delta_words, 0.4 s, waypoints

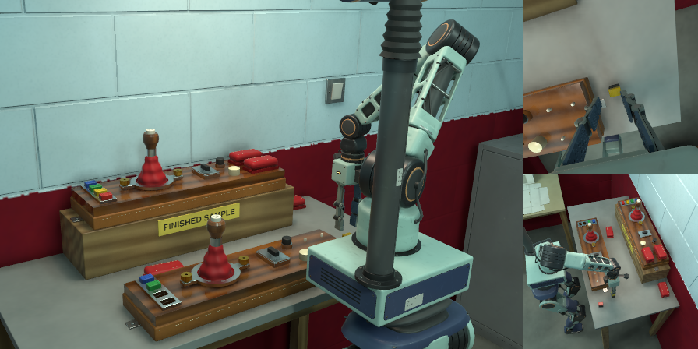R 262 661 1574, -1 100 -1, 81 1 59, 45. Base. Camera 751, 1 32 95, 100 -3 0

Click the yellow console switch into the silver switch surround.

R right 8 down 13 away 8 tipaway 0 B500500500
